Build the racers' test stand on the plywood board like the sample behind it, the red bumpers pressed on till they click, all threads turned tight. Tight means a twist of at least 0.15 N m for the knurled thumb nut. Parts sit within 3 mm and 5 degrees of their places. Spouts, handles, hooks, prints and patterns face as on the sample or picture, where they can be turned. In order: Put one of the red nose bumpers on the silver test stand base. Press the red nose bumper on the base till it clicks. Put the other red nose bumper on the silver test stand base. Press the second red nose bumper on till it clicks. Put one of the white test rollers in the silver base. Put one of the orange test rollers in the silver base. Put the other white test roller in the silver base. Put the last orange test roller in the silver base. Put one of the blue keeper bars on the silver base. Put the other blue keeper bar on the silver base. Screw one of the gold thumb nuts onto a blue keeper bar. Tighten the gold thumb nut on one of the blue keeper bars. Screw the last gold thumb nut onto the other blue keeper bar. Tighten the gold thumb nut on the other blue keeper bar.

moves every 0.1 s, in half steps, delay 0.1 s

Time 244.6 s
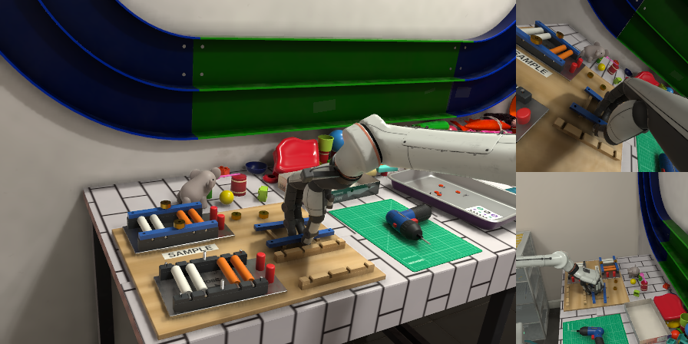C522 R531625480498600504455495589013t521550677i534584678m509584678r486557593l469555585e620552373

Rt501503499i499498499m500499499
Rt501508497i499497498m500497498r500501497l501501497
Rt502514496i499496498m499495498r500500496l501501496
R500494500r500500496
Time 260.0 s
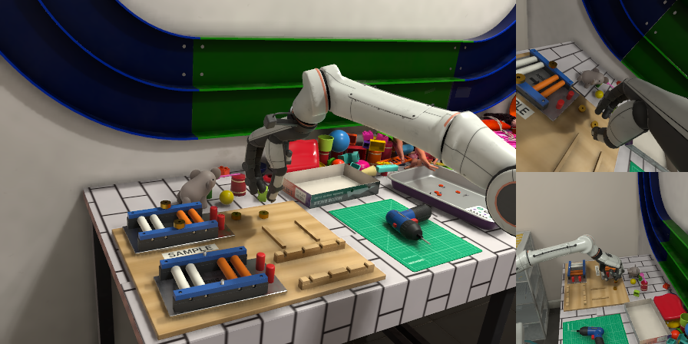C522 R510613505500600499441501581029t521541677i534592678m509592678r486557594l470555584e598563402

R503548511
R501526498
R501506498
hold
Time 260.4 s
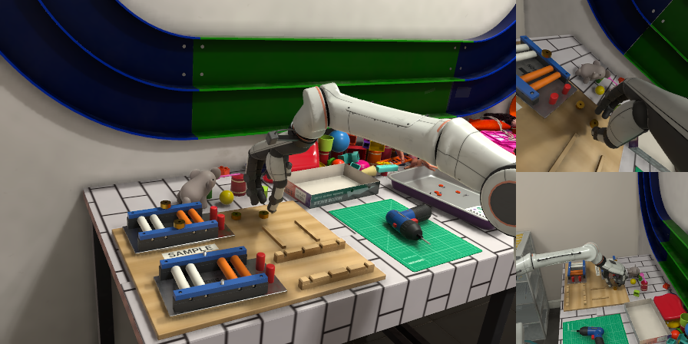C522 R510619507500600500441499581030t521541677i534592678m509592678r486557594l470555584e598562402

hold
R501514498
R501528498501500502500
R502530499
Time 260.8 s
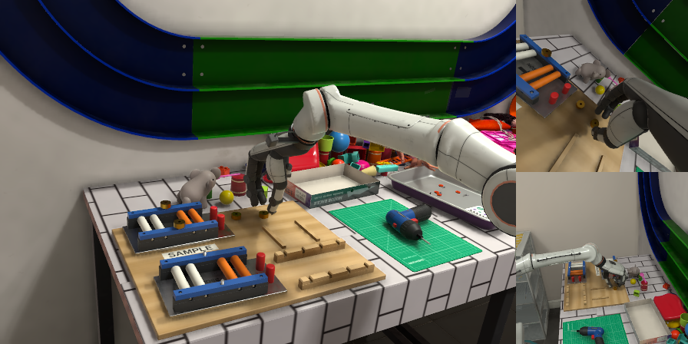C522 R510623507499600501441499581030t521541677i534592678m509592678r486557594l470555584e599562401

R502518499t501503500i500496500m500497500
R502510499t501506500i500494500m500495500
Ri500494500m500495500
R502500499t500505500i500493500m500495500
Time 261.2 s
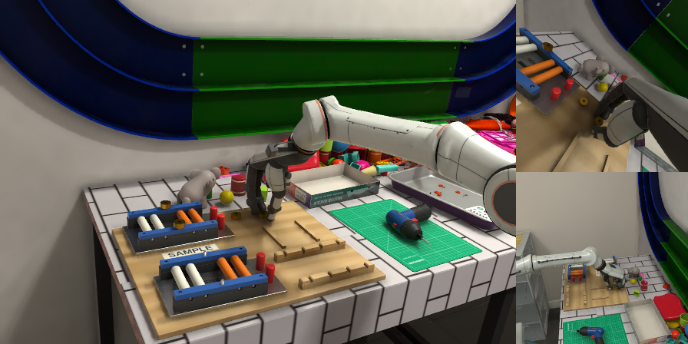C522 R510626507499600501441499581020t522546677i534586679m509588678r486557594l470555584e599562401

Rt500505500i500493500m500495500
Rt499500500i500498499m500495500
Rm500494500
Rt500505498i499495498m500499499
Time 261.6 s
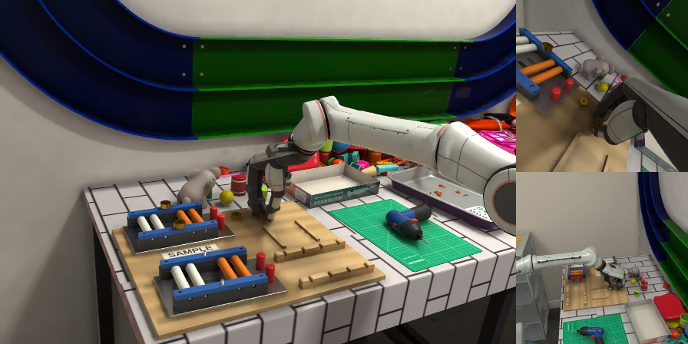C522 R510626507499600501441499581017t521546677i534584678m509583679r486557594l470555584e599562401

Rt501511497i499492498m500498498r500500497l500500498
Rt501510498i499494499l500500497
Rt500502500i500499500m500499501r500500499l500500499
Rt500498500i500502500m500500501r500500502l500500502
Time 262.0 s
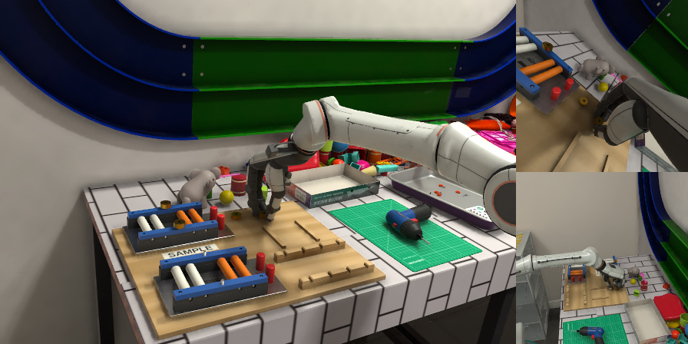C522 R510626507499600501441499581015t521547677i534583679m509584678r486557591l470555582e599562401

Rt500497500i500503499m500501500
Rt500497500i500503499m500502500
Rt500497500
hold
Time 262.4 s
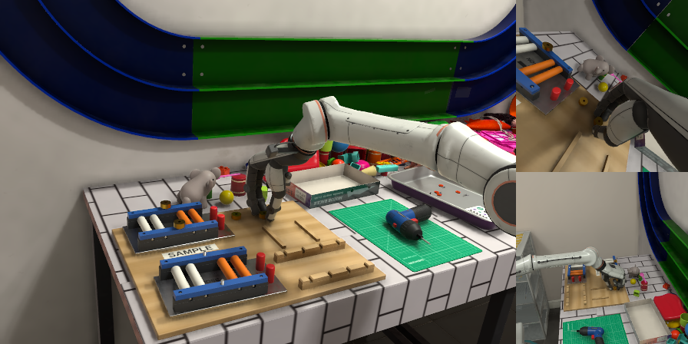C522 R510626507499600501441499581020t521544677i535586678m509585679r486557594l469555584e599562401

R502500499
R502502499t500504500i499498500m500495499
Rt500506500i499496500m500493499
Rt500506500
Rt500502499i500496500m500500499
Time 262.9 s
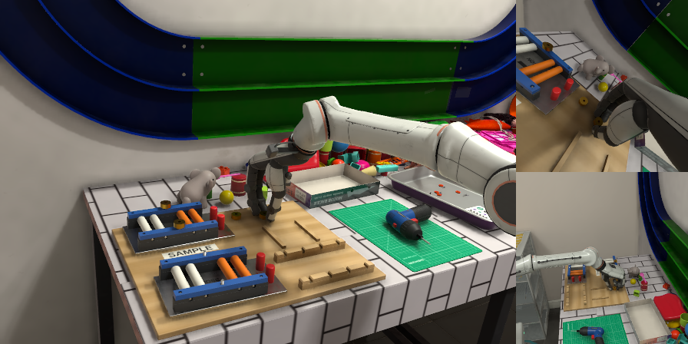C522 R510626507499600501441499581016t521544678i534583678m509581678r486557594l469555584e599562401

Rt500505499i500501500m499498499
Rt501510497i499499499m499496498r500500499l501500499
Rt501514497i499497499m499493498r500500496l501501496
Rt501516496i499494499
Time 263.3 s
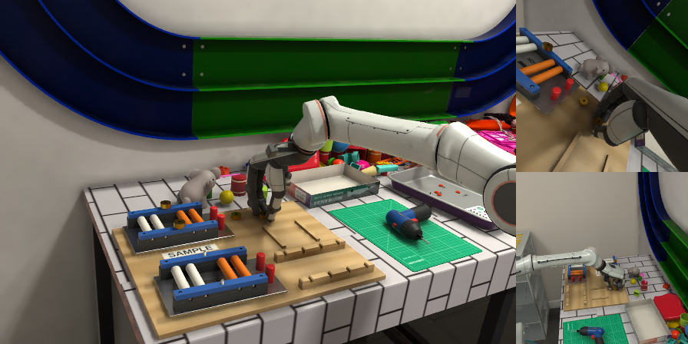C522 R510626507499600500441499581015t521546677i533583678m509580678r486557592l470556583e599562401

Rr500500496l501501496
Ri499494498m500493497r500500496l501501497
Rr500500496l501501497
Rr500501496l500501497
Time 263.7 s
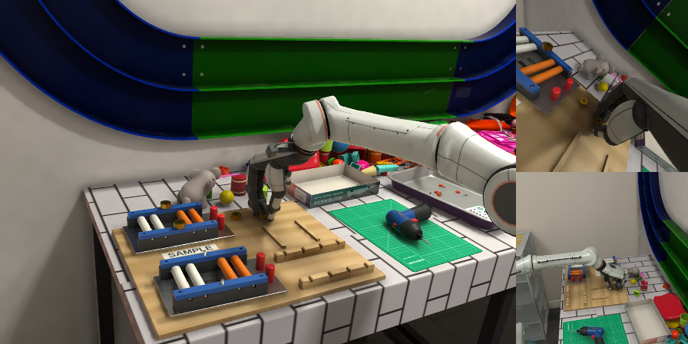C522 R510626507499600501441499581013t521547677i534582678m509580678r486557587l470557578e599562401

Ri499495498r500501496l500500497
R500498500r500501496l500501497
R500476500
R501448496r499501497l500501497
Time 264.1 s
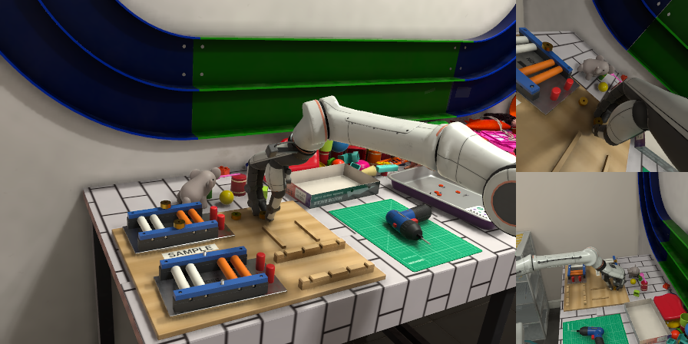C522 R510625507499600500441499581013t521547677i534583678m509580678r486558583l470558575e598562401

R499422484500494500500
R494418466500484500500
R488440439500476500500t500514496r500502498l500501499
R482468411500474500500
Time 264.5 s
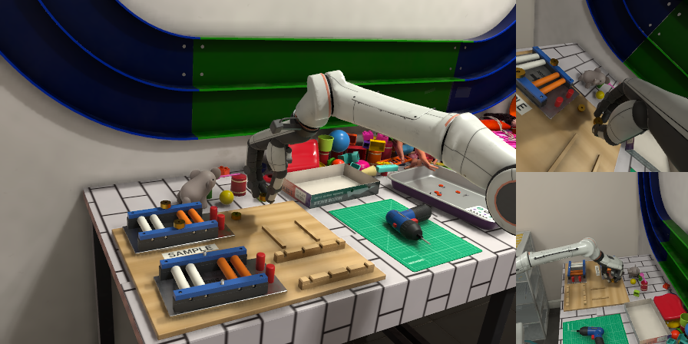C522 R509610500499600501433499574013t521547677i534583678m509580678r486559580l469559573e600561398

R478490400500472500500
R478496398500472500500
R479498402498472501500
R480498399498472501500
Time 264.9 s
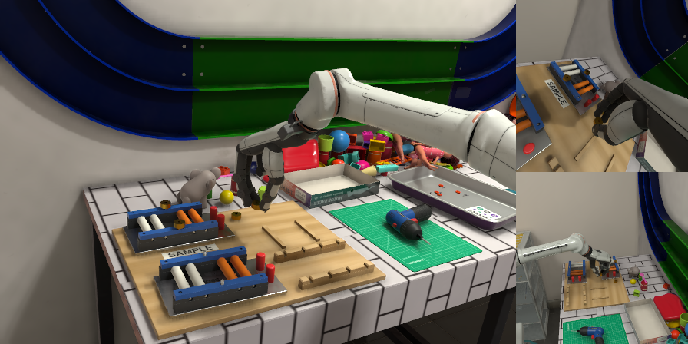C522 R504608478499600502419498559013t521547677i534583678m509580678r486560579l469560572e606556388

R480500398498470501500
R478498398498472501500
R478498400496472501500
R478498398496472501500
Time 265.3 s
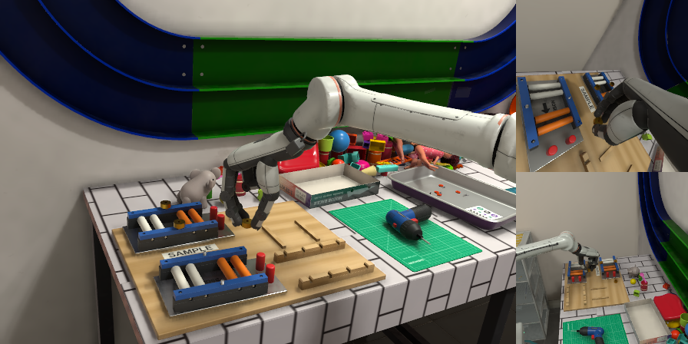C522 R499608457498600501409498541013t521547677i534583678m509580678r486560579l469560572e611554380

R478500398498470501500
R478500400498472499500
R478500400498472499500
R479500402496474501500
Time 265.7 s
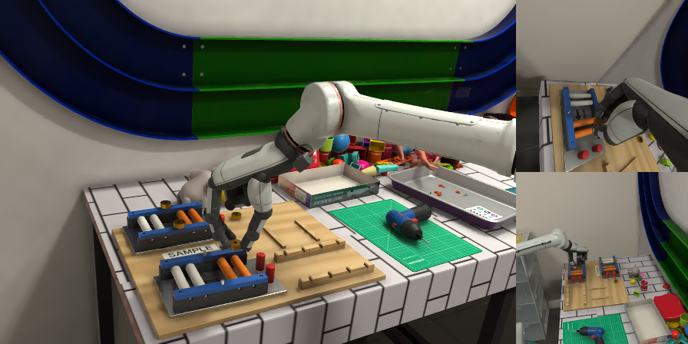C522 R494609435499600501402499520013t521547677i534583678m509580678r486560579l469560572e614553375

R485510423496484501500
R490518445
R494514473
Rt499513496r499501500
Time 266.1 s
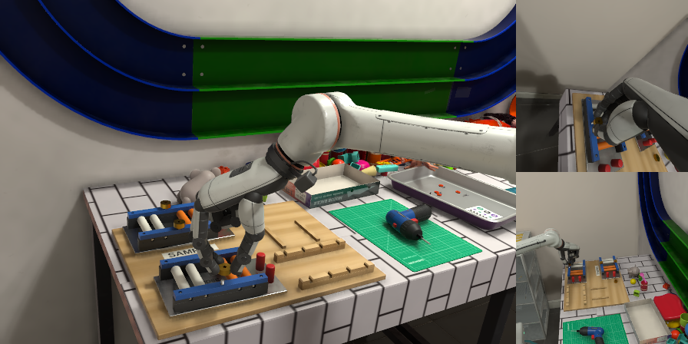C522 R492611422499600500401499513013t521547677i534583678m509580678r486560579l469560572e616553373

hold
R502498501
hold
hold
hold
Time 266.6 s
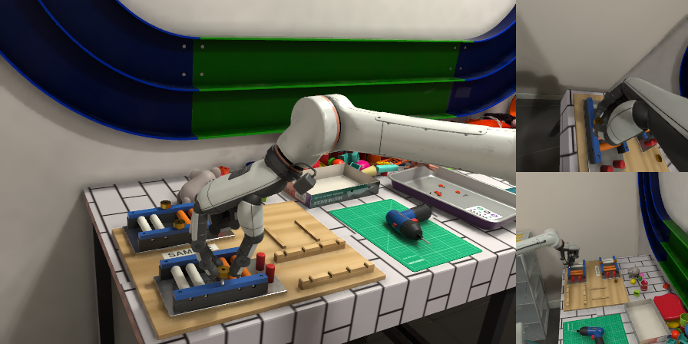C522 R492611422499600499401499514013t521547677i534583678m509580678r485561580l469560572e616553373

R502498501
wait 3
R502500499
R500504500501500502500
R501508502
R502510501
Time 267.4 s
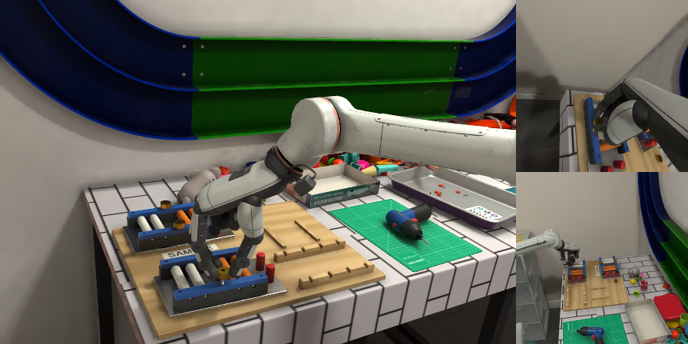C522 R491613423498600500401498513013t521547677i534583678m509580678r485561580l469560572e616553373

R502510499
R502508499
R502506499
R502502501
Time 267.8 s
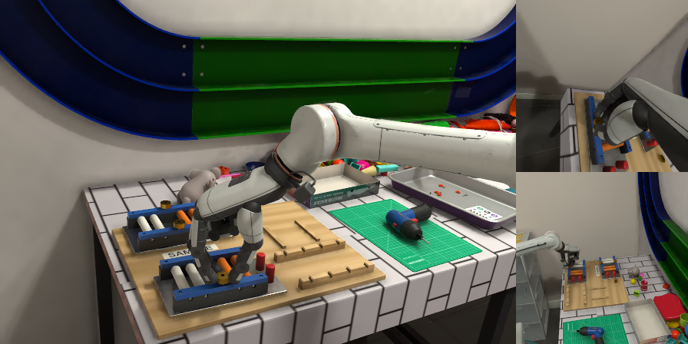C522 R491614422498600500401498513013t521547677i534583678m509580678r485561580l469560572e617553373

R502498501
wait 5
R502500501t499506499i499497499m500497499
Rt500499500i500499500m500499500
Ri500501500m500501500
R502498501499500502500t500499500i500502500m500502500
R500494500501500510500t500498500i500502500m500502500
R496488495505500515500t500497500i500503500m500503500
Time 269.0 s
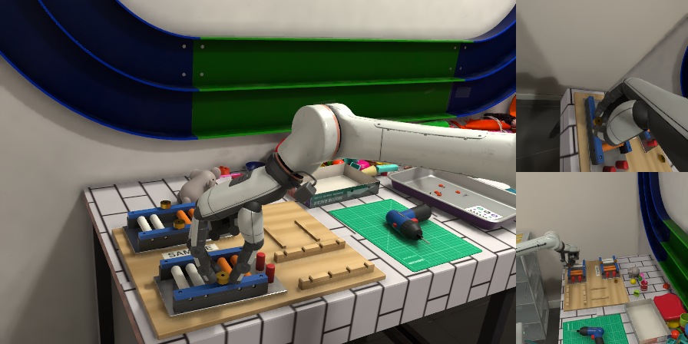C522 R491614423495600500401495513018t521544677i534585678m509582678r485561580l469560572e618553372

R489488483503500511500t500494499i500506500m500509499r500499502l501498504
R479494473r500497509l500498504
R468498478m500506500r500499507l501497508
R462500493t501501499r500499504l500499505
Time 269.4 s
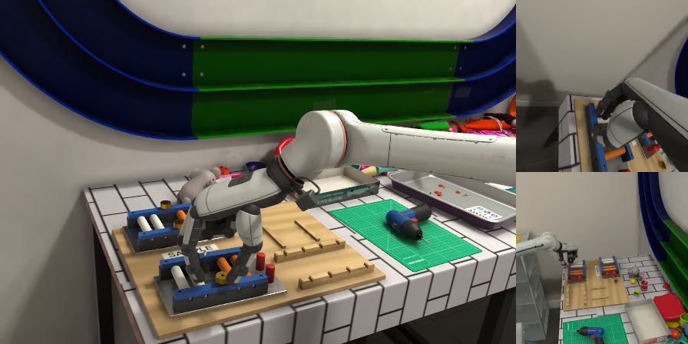C522 R487613418490600501401490513033t521537677i534591678m509591678r486558586l469557577e618553371

R464500511t500503499r500500503l500500504
R472500525t500504500r500500503l501500502
R488500537t498504500r500500503l501500502
R504500543t495503500r500500503l501500502
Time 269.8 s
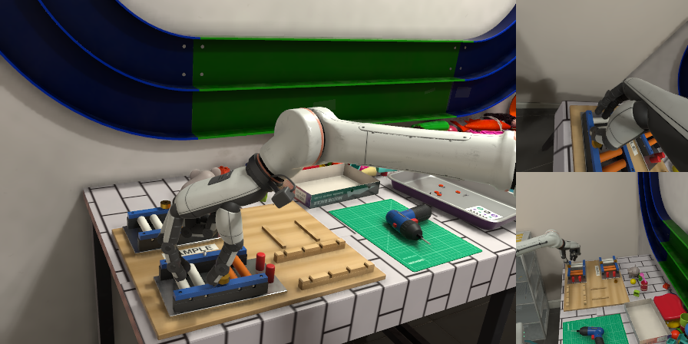C522 R480613422491600501401491514028t525542676i534591678m509591678r486559590l469557581e612553375

R522498537t495500500r500500503l500500502
R535498525t496498501
R542498506t496495501r500499502l501499501
R541498490t499495501l501499501
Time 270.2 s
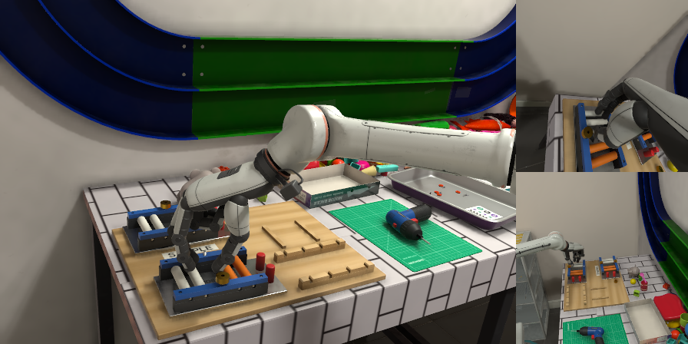C522 R486613428490599501401490513026t519544676i534591678m509591678r486558593l469556584e614553374

R530500474t500495501
R519500465t502495501
R501498462
R485498465t504499501
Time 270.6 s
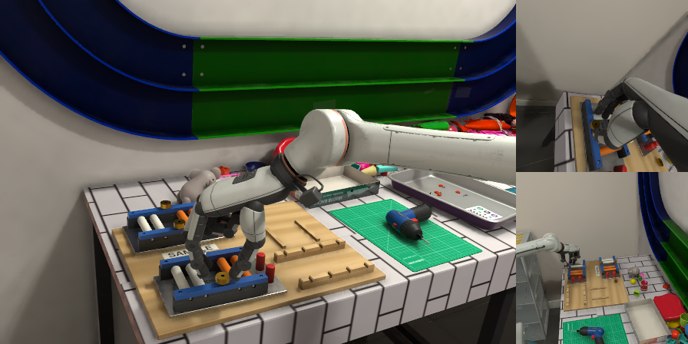C522 R490613421490599501401490513032t518537677i534591678m509591678r486557594l470556584e620552371

R470498478
R462500493t503502500
R464500511t502504499
R472500525t501505499
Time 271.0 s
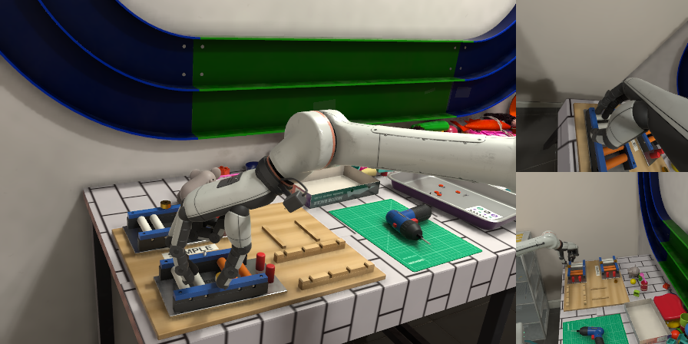C522 R482613419491600501401491513033t524537678i534591678m509591678r486557594l470556584e615553373

R488498537t499504499
R504498543t495503499
R522496537t494500500
R535498525t495498500
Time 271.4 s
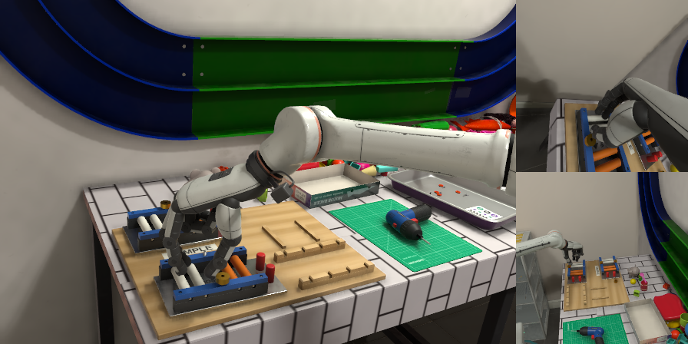C522 R482613426490600501401490514025t523545676i534591678m509591678r486557594l470556584e612553376

R542500506
R541500490t498495501
R530498474t500495501
R519498465t501495501
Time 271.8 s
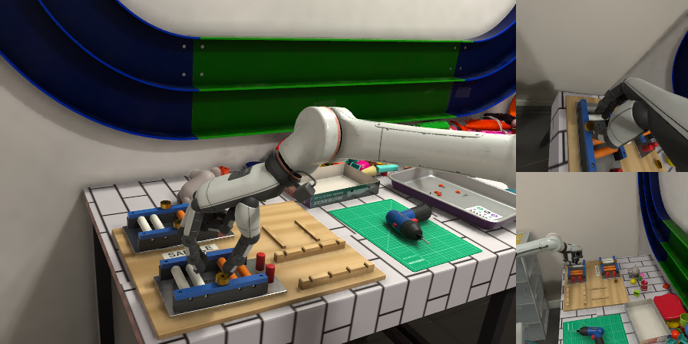C522 R489613425489599501401489513028t518541676i534591678m509591678r486557594l470556584e618553372

R501500462t502497501
R483500465t503499501
R470498478t503501500
R464498492t503503500
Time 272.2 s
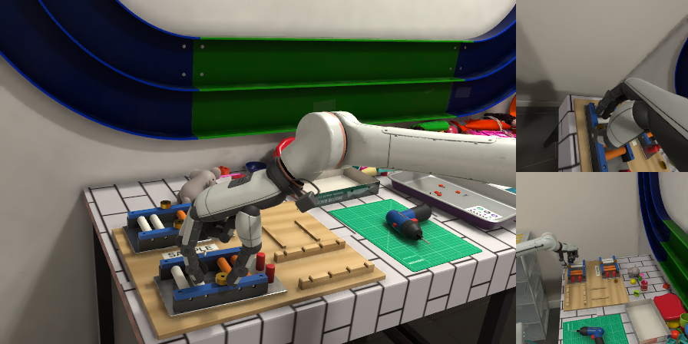C522 R486613418490600501401490513034t520536678i534591678m509591678r486557594l470556584e618553371

R466500510t502504499
R472500525t501505499
R486498538
R502498543t495503499
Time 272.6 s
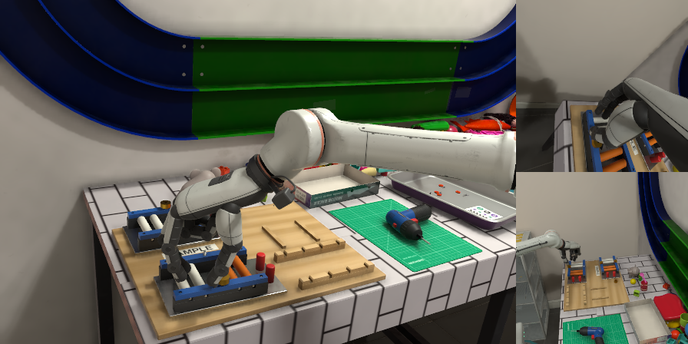C522 R480613422491600501401491514028t526542676i534591678m509591678r486557594l470556584e612553375

R522496537t494500500
R535498525
R542500508t496496501
R541500490502500499500t498495501
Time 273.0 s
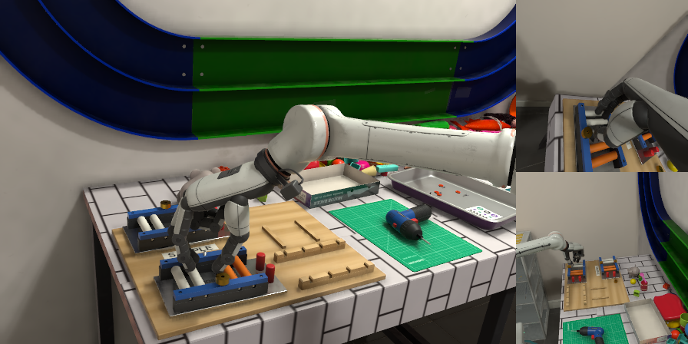C522 R486613428490599501401490513025t520544676i534591678m509591678r486557594l470556584e614553374

R534504473498500488500
R525508465498500480500t501496500
R514506477499500484500t502498500
Rt502501500
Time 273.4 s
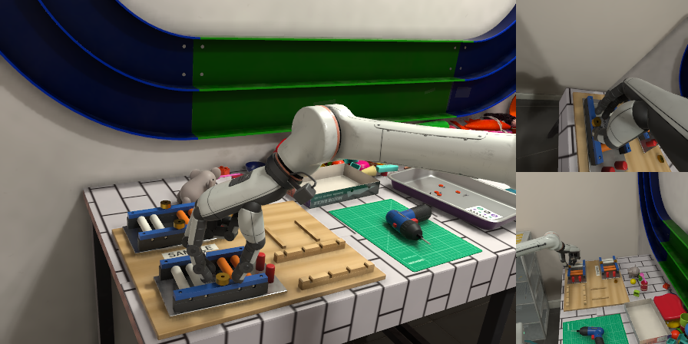C522 R492615422499600501401499514031t520539676i534591678m509591678r486557594l470556584e617553373

hold
Rt501502500
hold
R500496500501498510500
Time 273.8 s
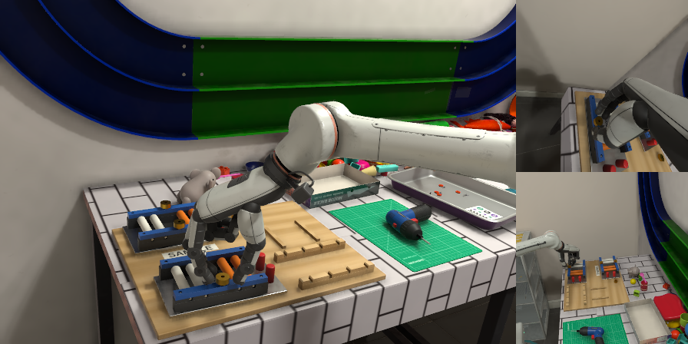C522 R492615422500600501401500514029t521541677i534591678m509591678r486557594l470556584e616553373

R495492497502498520500
R490492486501500516500
R480496475
R468498478
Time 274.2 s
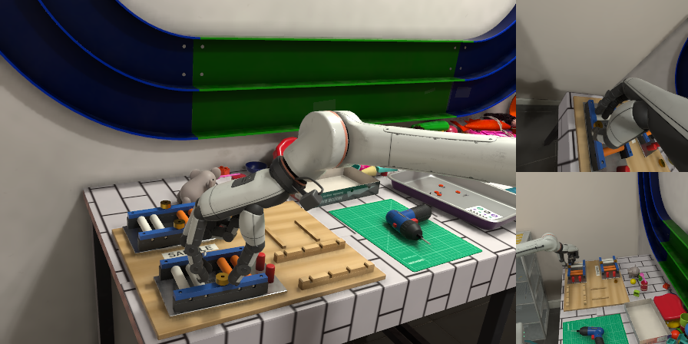C522 R489614419490600501401490513030t521539677i534591678m509591678r486557594l470556584e619552371

R462498493t501503500
R464500511
R470500526t499504499
R486500538
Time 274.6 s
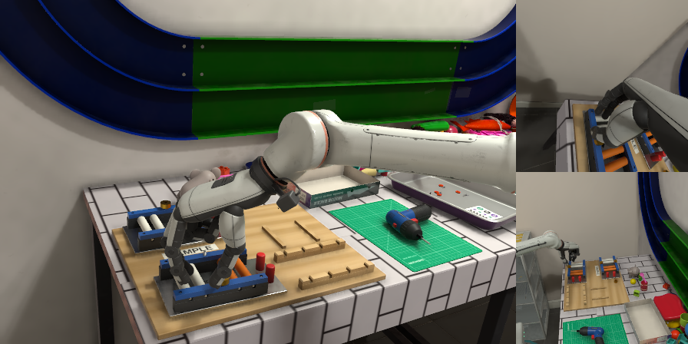C522 R481614420491600501401491513028t524542677i534591678m509591678r486557594l470556584e613553374

R504498543
R523498535t499499500
R535498525
R542498506t499495501
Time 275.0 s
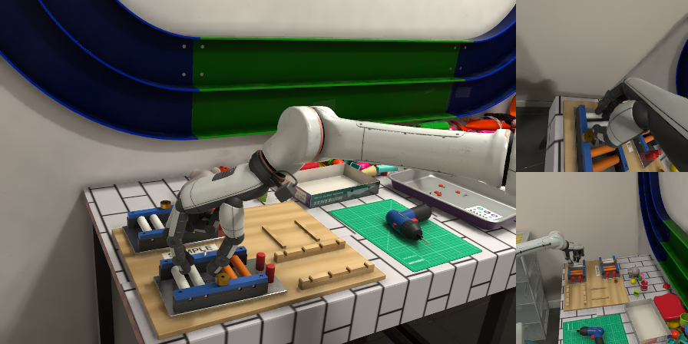C522 R484614428490600501401490513025t521545676i534591678m509591678r486557594l470556584e612553375

R541498490
R532500474t500496501
R520500463t501496501
R500498458t502497501
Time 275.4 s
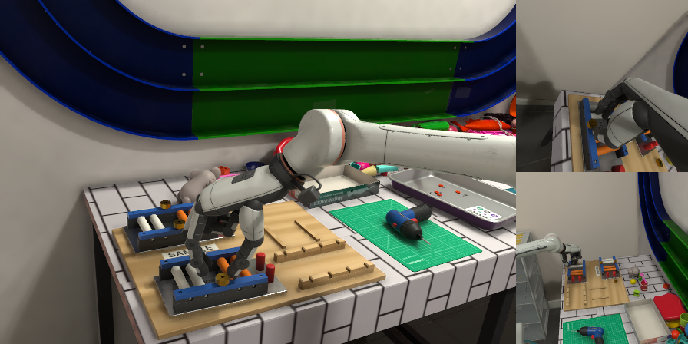C522 R490614423490599501401490513029t519540677i534591678m509591678r486557594l470556584e619552371

R482498461t503499501
R468498476
R462500493t502502500
R464500511t500503499
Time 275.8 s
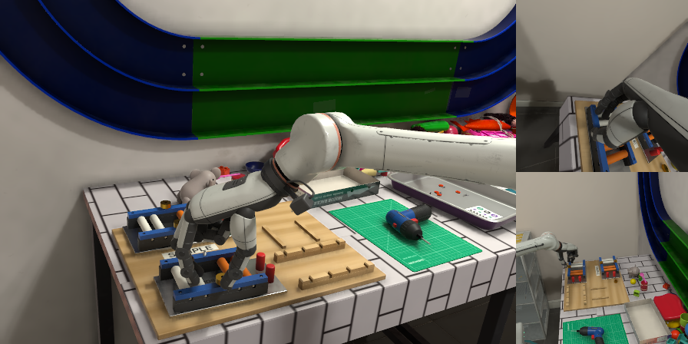C522 R484614418491600501401491513032t523538678i534591678m509591678r486557594l470556584e616553372

R473498527
R486498538t498503499
R502498543
R522498539t496501500
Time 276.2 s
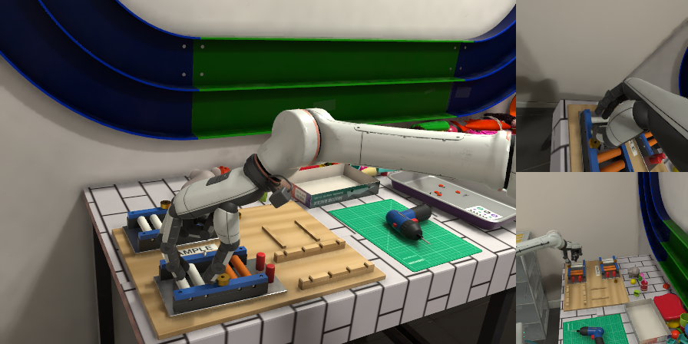C522 R480614425491600501401491513027t522543676i534591678m509591678r486557594l470556584e611553376

R537498525
R544498508t497496501
R543498489499500498500
R536504473498500488500t500496501
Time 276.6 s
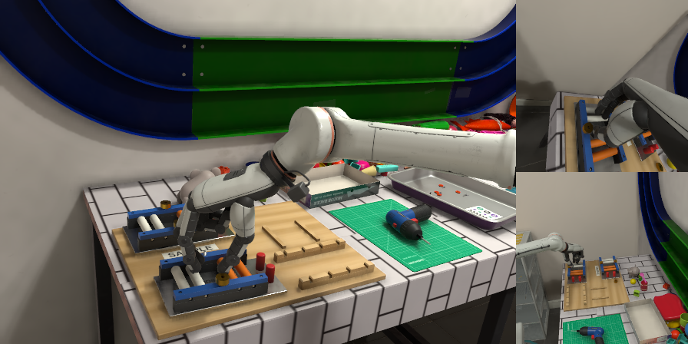C522 R488614427490600501401490513026t519544676i534591678m509591678r486557594l470556584e616553373

R525508465498500480500t502496501
R513506475499500484500t502498500
Rt501500500
hold
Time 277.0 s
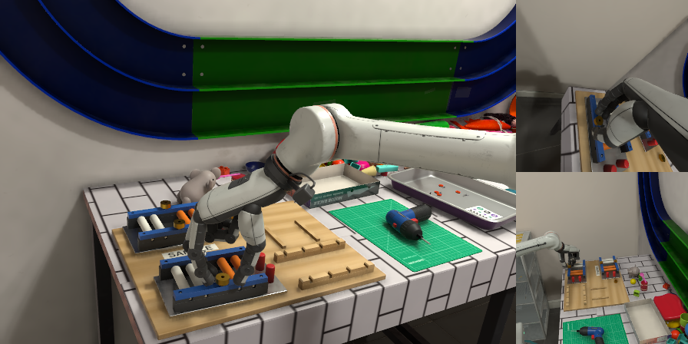C522 R492615422500600500401500513029t521541677i534591678m509591678r486557594l470556584e616553373

hold
R502498499
R501498498499500498500t501504500i500498500m500497500
Rt501506500i500496500m500495500
R502498499t500506500i500496500m500495500
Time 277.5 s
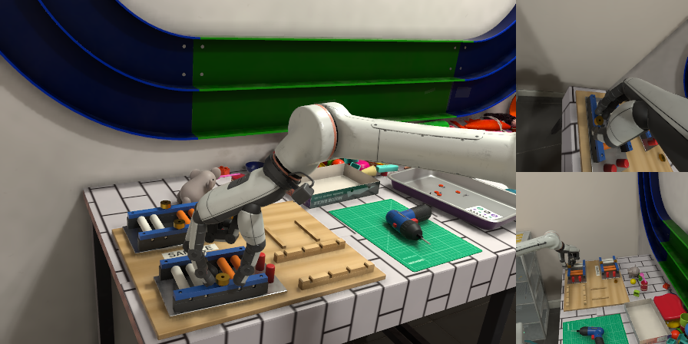C522 R492615422501600500401501513025t521543677i534590678m509590678r486557594l470556584e616553373

Rt500506500i500495500m500494500
Rt500505499i500495500m500499499
Rt500505500i500495500m500500499
Rt500500499i500495500
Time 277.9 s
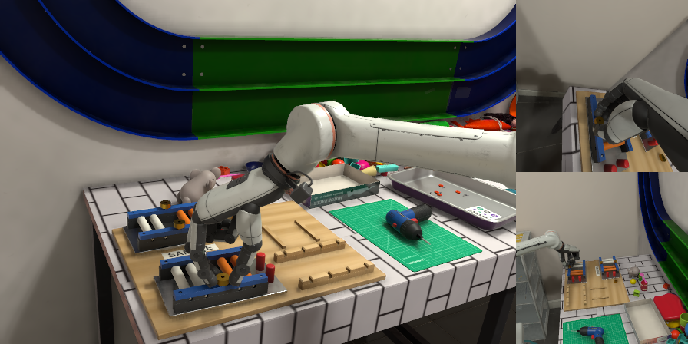C522 R492615422501600500401501513016t521549677i534585678m509587679r486557594l470556584e616553373

Rt501508498i499497499m500493498r500500499l500500499
Rt501515495i498494498m499489497r500500496l501500496
Rm499490497l501501496
Rt501517495i498493497r500500496l501501496
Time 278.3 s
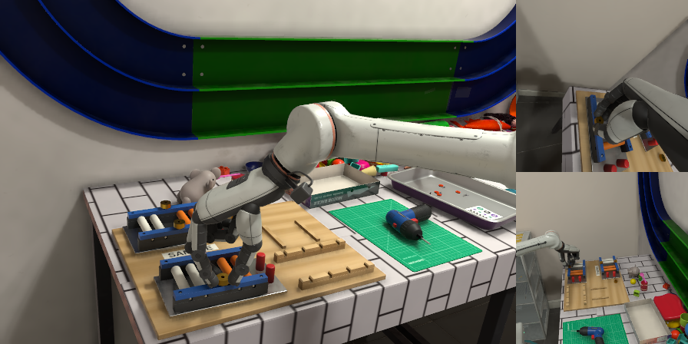C522 R492615422501600500401501513013t521550676i534584678m509585678r486557590l470556581e616553373

R502502501r500500496l501501496
R502506501500504500500r500501496
R502506499500524500500t502517494m500491496r500501496l500501497
R502506499500546500500t502521493i499491497m500490496r500501496l500501497
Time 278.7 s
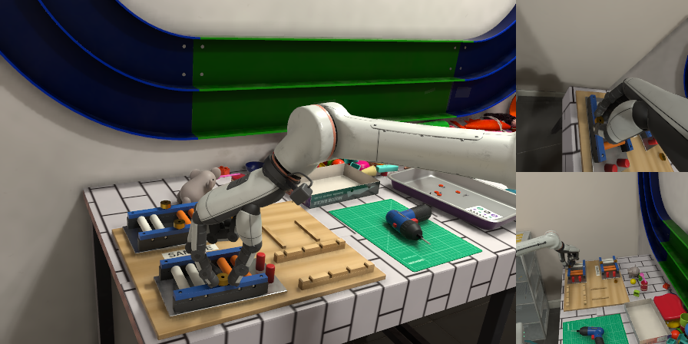C522 R492615422501600500402501520012t521550676i533583677m508585678r486558586l470557577e617553372

R502504499500556500500t503523492i499490497m500488495r500501496l500501497
R502504499502558499500r500501496l500501497
R502504499502560499500t506522492i498491497
R502504499502562499500r499502498l500501498
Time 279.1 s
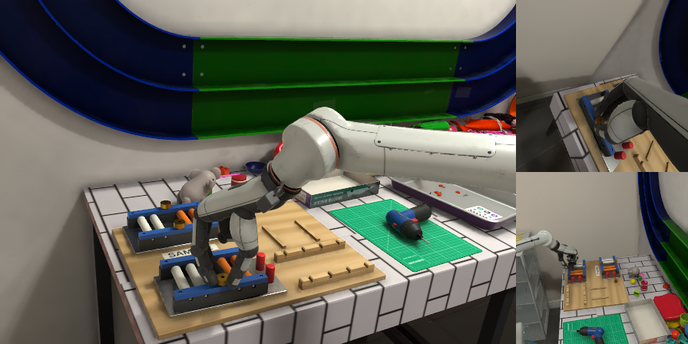C522 R492616421500600499419501559011t518551676i534582677m509586678r486559581l469559573e619552371

R502504501501562498500
R501504502501564498500
R501504502501564498500
R502504501501566498500t509522493r500501499
